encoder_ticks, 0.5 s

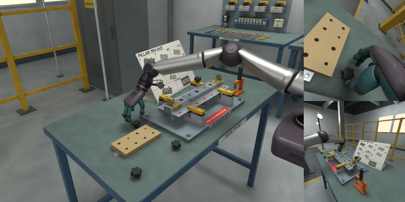R joints -3 75 47 40 -13 57 -64, 687 318 30, 0 0 -100, 12 99 0, 44, tips 15 18 124, 24 78 125, 6 77 125, -10 40 66, -21 39 60. Torso joints 686. Base. Camera -56 916 591, 65 -62 -45, -70 -71 -4
2010,2896,2586,2504,1902,2694,1317,44,15,18,124,24,78,125,6,77,125,-10,40,66,-21,39,60,686,0,0,2048

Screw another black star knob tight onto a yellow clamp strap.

2010,2916,2582,2508,1901,2673,1308,31,15,23,124,24,68,125,6,68,125,-10,40,66,-21,39,60,686,0,0,2048
